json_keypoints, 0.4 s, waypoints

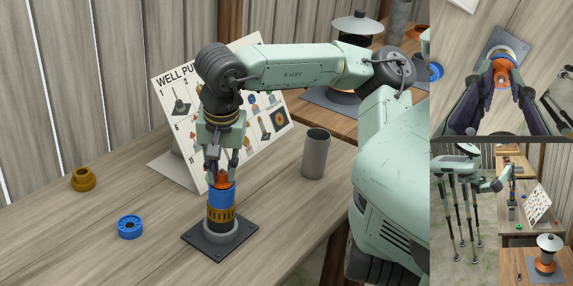R 560 49 171, 11 -14 -99, -79 -62 0, 23. Base. Camera 4 546 740, 63 -54 -56, -64 -77 2
{"arm": {"points": [547.2, 65.5, 289.5, 576.7, 62.4, 171.2, 543.1, 36.1, 171.3]}, "base": [0.0, 0.0, 0.000]}

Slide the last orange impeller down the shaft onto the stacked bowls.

{"arm": {"points": [555.4, 74.1, 328.7, 589.2, 74.6, 210.4, 546.4, 41.0, 210.6]}, "base": [0.5, 0.6, 0.000]}
